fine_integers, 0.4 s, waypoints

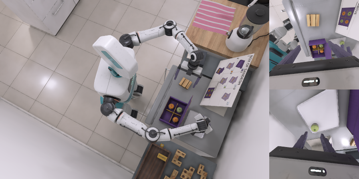R 695 -139 931, 29 30 -91, -72 70 0, 59. L 494 84 1051, -9 -33 -94, 97 -25 -1, 128. Base. Camera 366 -411 2388, -15 26 -95, 97 22 -9
69486,-13912,93105,-10634,25207,2345,5929,49367,8436,105129,22949,17817,-4084,12800,0,0,0

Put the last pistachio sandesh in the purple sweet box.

69668,-13818,87593,-10609,25123,2340,5929,49375,8454,105121,22945,17818,-4091,12800,3,1,-1
